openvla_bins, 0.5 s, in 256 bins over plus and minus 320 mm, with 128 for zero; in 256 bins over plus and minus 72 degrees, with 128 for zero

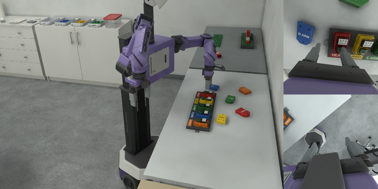R -6 24 1428, 5 87 48, -67 39 -63, 94. L 462 -63 1984, 5 87 48, -39 46 -80, 66. Base. Camera 1778, -5 -87 -48

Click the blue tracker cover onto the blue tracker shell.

128 128 128 128 128 128 255 144 123 157 129 142 136 179 128 128 128
